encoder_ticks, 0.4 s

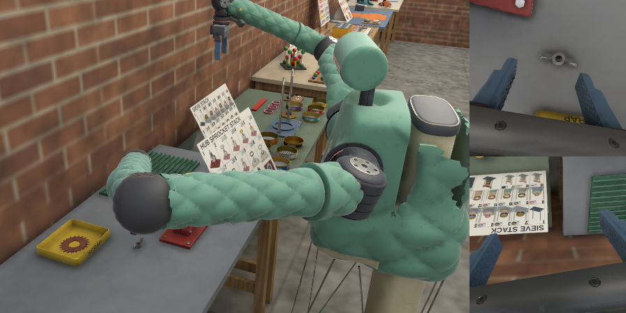R joints 143 78 -116 104 -73 112 -153, 609 -590 1261, 0 0 -100, 0 100 0, 110. L joints 106 43 -116 116 94 -71 61, 684 152 895, -1 0 -100, 16 99 0, 67. Torso joints 618. Base. Camera 188 1299 1738, 16 -88 -44, -98 -20 4
3670,2931,730,3229,1213,3323,306,110,3251,2537,727,3367,3117,1239,2737,67,618,0,0,2048

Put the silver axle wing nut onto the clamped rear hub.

3670,2931,730,3228,1213,3323,305,110,3232,2547,706,3362,3085,1262,2736,67,617,0,0,2048
